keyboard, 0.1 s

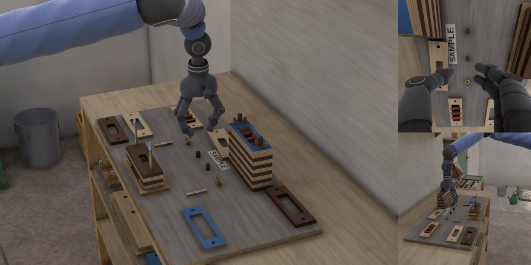R -25 913 1756, -1 100 0, -96 -1 -28, 42, tips 0 -33 177, 15 31 178, -15 31 178. Base. Camera 1025, -1 47 88, 100 3 0

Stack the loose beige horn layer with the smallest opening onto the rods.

> d17 f4 w13 x1
